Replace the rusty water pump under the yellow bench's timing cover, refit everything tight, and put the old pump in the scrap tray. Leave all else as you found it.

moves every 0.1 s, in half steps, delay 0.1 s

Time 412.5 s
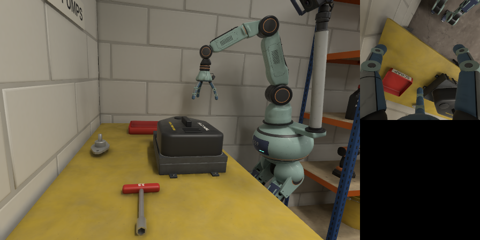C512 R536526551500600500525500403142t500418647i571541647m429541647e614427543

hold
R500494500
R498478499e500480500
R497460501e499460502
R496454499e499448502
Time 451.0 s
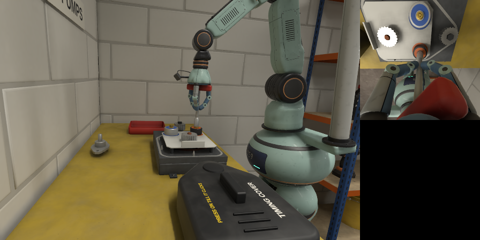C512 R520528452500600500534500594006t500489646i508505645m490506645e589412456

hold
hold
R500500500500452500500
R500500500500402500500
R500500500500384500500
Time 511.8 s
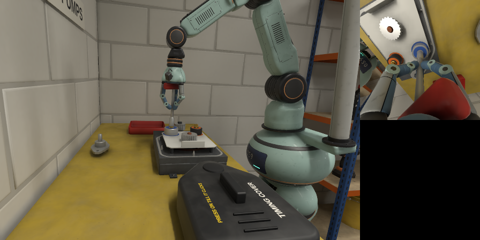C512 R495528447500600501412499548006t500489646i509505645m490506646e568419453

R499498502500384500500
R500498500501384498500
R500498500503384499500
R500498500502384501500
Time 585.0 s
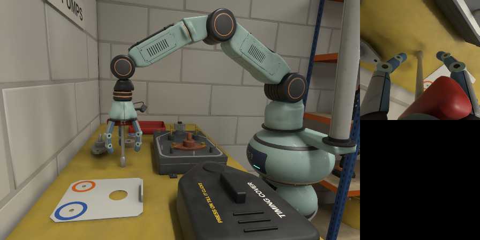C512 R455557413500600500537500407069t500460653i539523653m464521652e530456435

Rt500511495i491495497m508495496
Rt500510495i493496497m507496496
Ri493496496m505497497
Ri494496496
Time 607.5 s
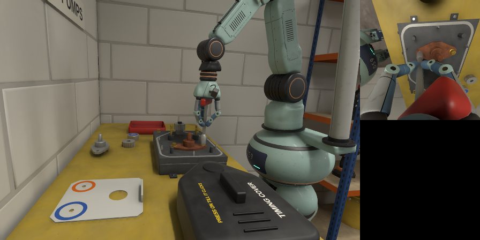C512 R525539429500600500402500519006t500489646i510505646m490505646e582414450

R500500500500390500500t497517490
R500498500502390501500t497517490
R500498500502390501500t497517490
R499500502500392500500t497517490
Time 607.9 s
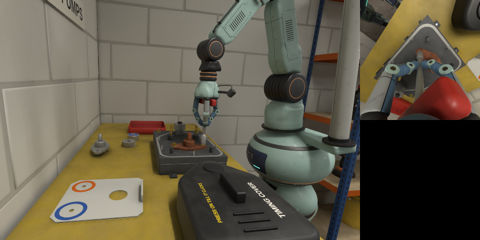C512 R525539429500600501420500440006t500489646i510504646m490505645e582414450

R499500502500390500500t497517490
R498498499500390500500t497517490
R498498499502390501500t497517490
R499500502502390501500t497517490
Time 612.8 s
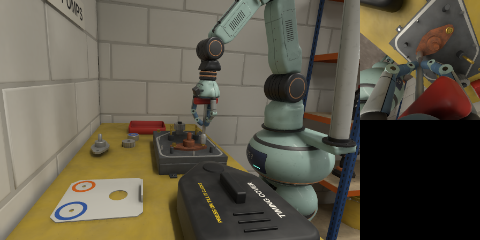C512 R525538429501600500449500586006t500489646i510505646m490505646e582414450

R500498500501500503500t497517490
Rt497517490
Rt497517490
R500500500500492500500t497517490
R500500500500452500500t497517490
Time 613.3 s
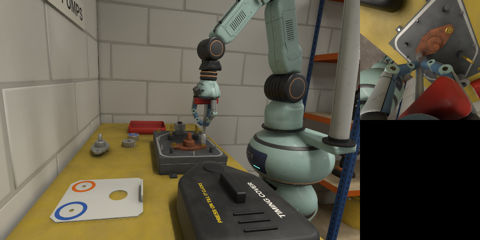C512 R525538429500600501448499586006t500489646i510504646m490504646e582414451

R500500500500412500500t497517490
R500500500500394500500t497517490
R500500500500388500500t497517490
R500500500502388501500t497517490
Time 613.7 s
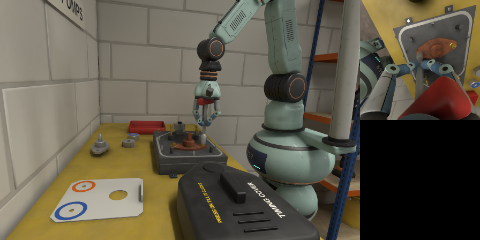C512 R525538429500600500407500536006t500489646i510505646m490504646e582414451

R500500500502388501500t497517490
R500500500501388498500t497518490
R499498502501388498500t497518490
R499498502500388500500t497517490
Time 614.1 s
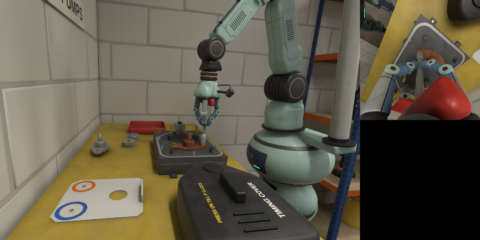C512 R525538429500600501412500453006t500489646i510505646m490505646e582414451

R500500500500388500500t497517490
R500500500500388500500t497518490
R500498500502388501500t497518490
R500498500502386501500t497518490
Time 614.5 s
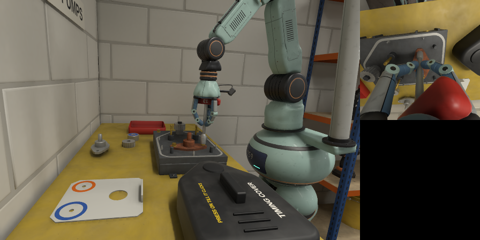C512 R525538429500600500477500403006t500489646i510505646m490505646e583414451

R498500499500388500500t497517489
R497500501500388500500t497517489
R497498501502388501500t497518489
R500498500502388501500t497517490
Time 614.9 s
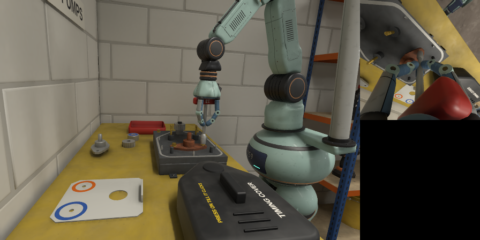C512 R525538429500600500558500419006t500489645i510505646m490505646e582414451

R500500500500388500500t497517490m519488486
R500500500500388500500t497517490
R500498500500400500500t497517490
R500490500500452500500t497517490
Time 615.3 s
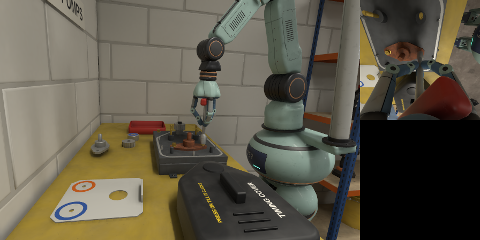C512 R525538429500600500599500489006t500489645i510505646m490505646e582414451

R500484500500510500500t497517490
R500484500500520500500t497517490
R500486500t497517490
Rt497517490
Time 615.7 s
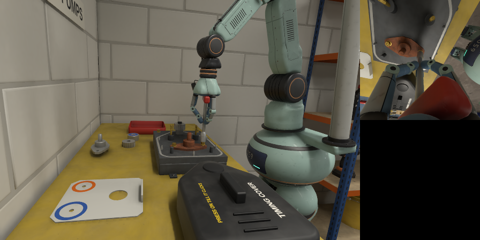C512 R525536429500600500600500493006t500489645i510505646m490505646e584413451

Rt497517490
Rt497517490
Rt497517490
R500496500500508500500t497517490
R500480500500538500500t497517490
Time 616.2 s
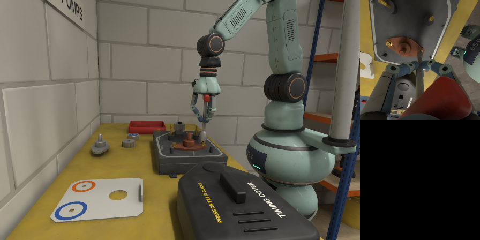C512 R525535429500600500600500492006t500489645i510505646m490505646e585413451

R500464500500572500500t497517490
R501456498500592500500t497517490
R500454500500600500500t497517490
R497456501500602500500t497517490
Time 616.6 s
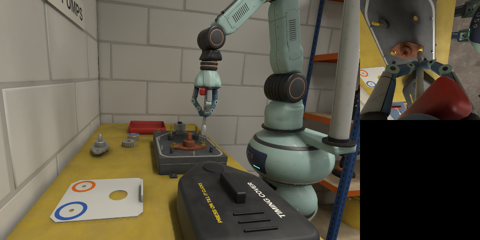C512 R525528429500600500580500440006t500489645i510505646m490505646e590412453

R496458499500602500500t497517490
R489464498500600500500t497517490
R483470496500604500500t497517490
R476478496500604500500t497517490
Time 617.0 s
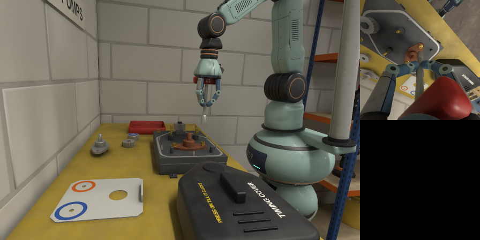C512 R524520429500600501525501403006t500489645i510505646m490505646e593411454

R468484493500602500500t497517490
R463490494498602499500t497517490
R458496493499604502500t497517490
R457498492500604500500t497517490
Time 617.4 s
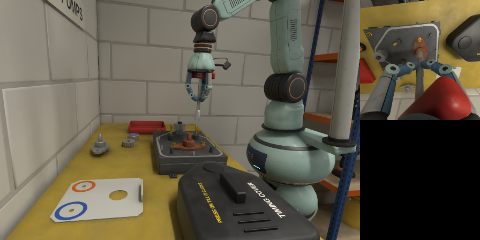C512 R517516427500600501449501414006t500489645i510505646m490505646e589412453

R455498491500602500500t497517490
R455500491499602502500t497517490
R460504492499602502500t497517490
R466508493499602502500t497517490
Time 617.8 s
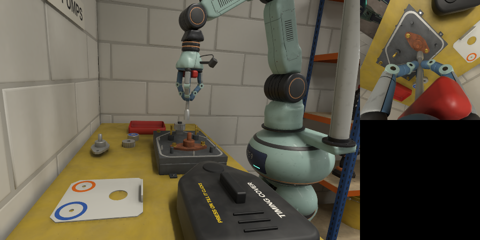C512 R506516425500600501401501484006t500489645i510505646m490505646e579415450

R469514496500602500500t497517490
R476520496500602500500t497517490
R481526496501602503500t497517490
R489532498501602503500t497517490
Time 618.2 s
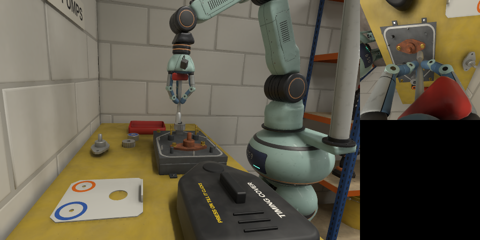C512 R500520424501600501419500558006t500489645i510505646m490505646e572418448

R496538499499602502500t497517490
R497544501500604500500t497517490
R498544499500602500500t497517490
R500542500499598502500t497517490
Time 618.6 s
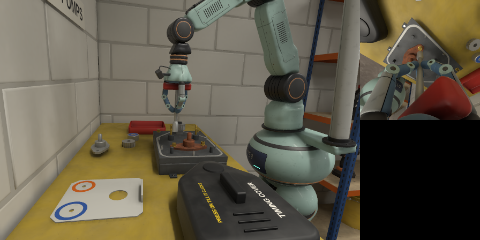C512 R499529424501600501483499599006t500489645i510505646m490505646e567420446

R502536501499586502500t497517490
R502520501500552500500t497517490
R500506500500518500500t497517490
Rt497517490
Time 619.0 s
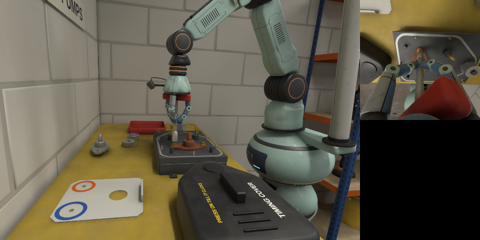C512 R499536424501600501533499594006t500489645i510505646m490505646e565421445

Rt497517490
Rt497517490
R501504498t497517490
R499510497t497517490
R498510499t497517490
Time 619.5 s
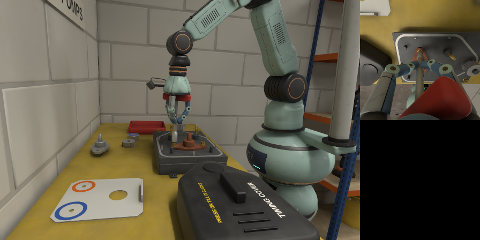C512 R499536424500600500534500594006t500489645i510505646m490505646e565421445

R500508500t497517490
R502508501t497517490
R500506500t497517490
Rt497517490
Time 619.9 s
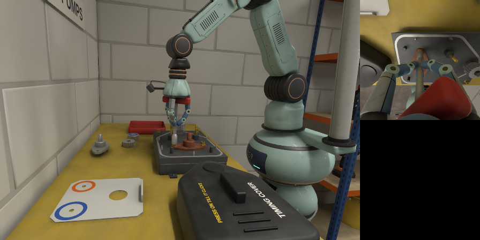C512 R499539424500600500533499594006t500489645i510505646m490505646e563422445

Rt497517490
Rt497517490
Rt497517490
R500500500500492500500t497517490
R500500500500452500500t497517490
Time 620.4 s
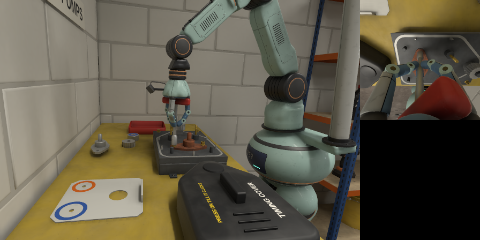C512 R499539424500600501531499595006t500489645i510505646m490505646e563422445

R500500500500410500500t497517490
R500500500500390500500t497517490i479486483
R500500500500386500500t497517490
R500500500500388500500t497517490
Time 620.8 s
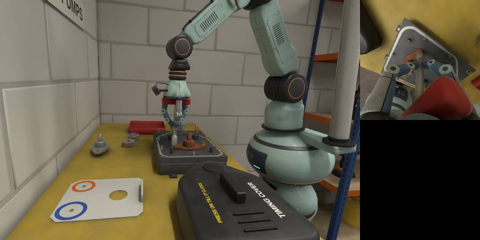C512 R499539424500600501456499590006t500489645i510505646m490505646e563422445

R500500500500388500500t497517490
R500498500500384500500t497517490
R500498500500386500500t497517490
R500500500500388500500t497517490
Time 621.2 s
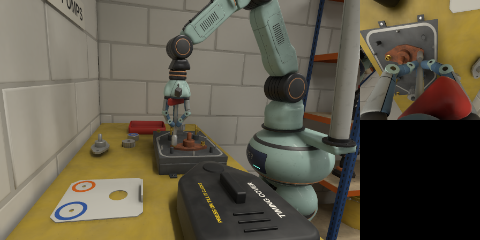C512 R499539424500600501407500536006t500489646i510505646m490505646e563422445

R500500500500386500500t497517490
R500498500500386500500t497517490
R500498500500386500500t497517490
R500500500500388500500t497517490
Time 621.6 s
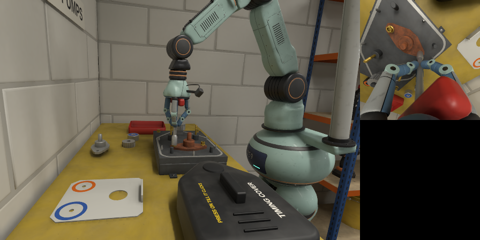C512 R499539424500600500417500444006t500489646i510504646m490505646e563422445

R500498500500386500500t497517490
R500498500501386498500t497517490
R498500499500388500500t497517490
R500500500500386500500t497517490
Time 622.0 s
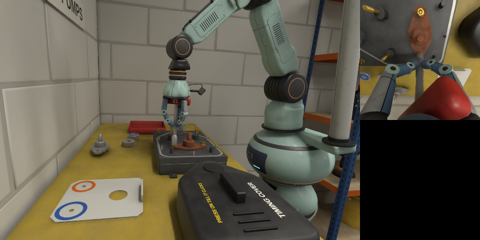C512 R499539424500600501478501402006t500489646i510504646m490505646e563422445

R500498500500386500500t497517490
R500498500500384500500t497517490
R500498500502386501500t497517490
R500498500502388501500t497517490
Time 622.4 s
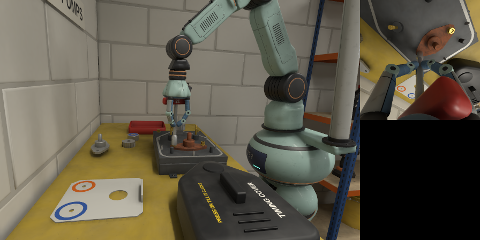C512 R499539424500600501568500427006t500489646i510504646m490505645e563422445

R498498499500388500500t497517490
R498498499500386500500t497517490
R500498500500398500500t497517490
R500492500500452500500t497517490
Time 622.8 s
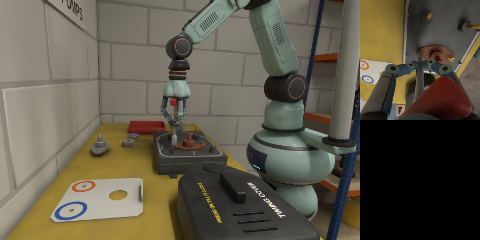C512 R499539424500600501600500501006t500489646i510504646m490505645e563422445

R500486500500510500500t497517490
R500482500500526500500t497517490
R500486500500528500500t497517490
R500492500499558502500t497517490
